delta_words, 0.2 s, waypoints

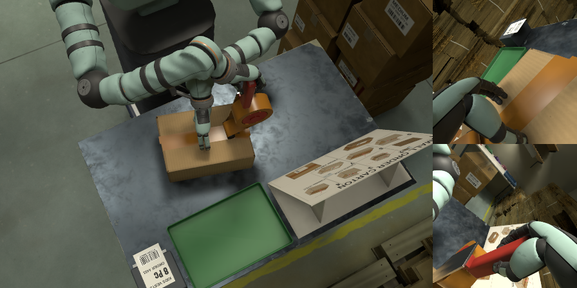R 97 933 525, 11 99 -5, 98 -10 19, 16, tips 10 26 104, 19 53 105, 4 55 105. L -19 1176 501, 0 100 -1, -19 1 98, 61, tips 12 -3 105, 18 -77 105, 3 -76 105. Base. Camera 2092, 2 93 37, 100 -2 0

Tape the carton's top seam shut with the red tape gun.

R left 13 up 1 near 3 tipaway 1 tipright 2 close 15t506533483i497477489m500486494 L left 1 down 9 away 2 tipaway 0 open 1t506501500i500500500m500500501 B500500500
